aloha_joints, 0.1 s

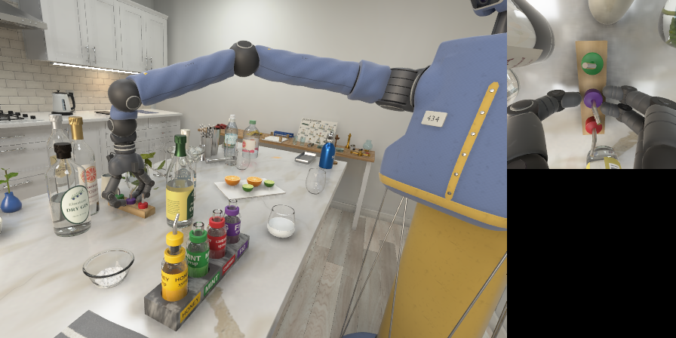R joints 100 36 -128 59 -68 22 -98, 941 -509 25, -3 -2 -100, -84 -54 4, 31, tips 0 -27 157, 15 26 160, -15 26 160. Torso joints 777. Base. Camera 967 364 423, -46 -84 -29, -88 46 9
[1.747, 0.626, -2.240, 1.038, -1.179, 0.393, -1.704, 0.20, 0.000, -0.027, 0.157, 0.015, 0.026, 0.160, -0.015, 0.026, 0.160, 0.777, 0.000, 0.000, 0.000]

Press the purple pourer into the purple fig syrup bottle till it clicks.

[1.746, 0.626, -2.240, 1.038, -1.178, 0.392, -1.703, 0.20, 0.000, -0.025, 0.159, 0.015, 0.024, 0.160, -0.015, 0.024, 0.160, 0.776, 0.000, 0.000, 0.000]
